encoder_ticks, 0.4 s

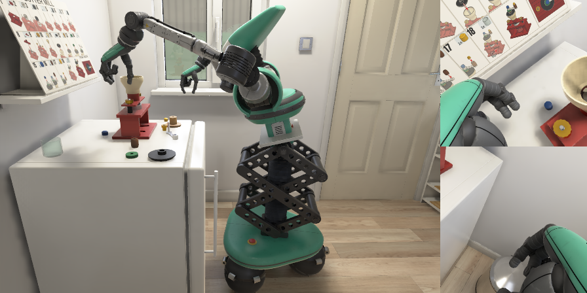R joints 85 49 -40 133 70 -100 60, 459 -104 961, -2 15 -99, 98 20 1, 17, tips 15 24 124, 15 70 125, 7 43 74, -10 41 66, -21 39 60. L joints 2 114 36 85 116 -72 14, 564 405 1077, 0 -20 -98, -100 -1 0, 51, tips 15 -15 125, 24 -83 125, 6 -79 125, -10 -40 66, -22 -39 59. Torso joints 120. Base. Camera 56 1368 1219, 15 -93 -35, -99 -16 2
3017,2607,1597,3560,2845,915,2729,17,15,24,124,15,70,125,7,43,74,-10,41,66,-21,39,60,2070,3346,2460,3010,3368,1232,2205,51,15,-15,125,24,-83,125,6,-79,125,-10,-40,66,-22,-39,59,120,0,0,2048

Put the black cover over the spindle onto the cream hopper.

3017,2607,1596,3560,2845,915,2729,17,15,25,124,15,70,125,7,43,74,-10,41,66,-21,39,60,2190,3123,2392,3110,3173,1167,2137,34,16,-31,122,23,-71,124,6,-70,123,-10,-40,64,-22,-39,57,120,0,0,2048
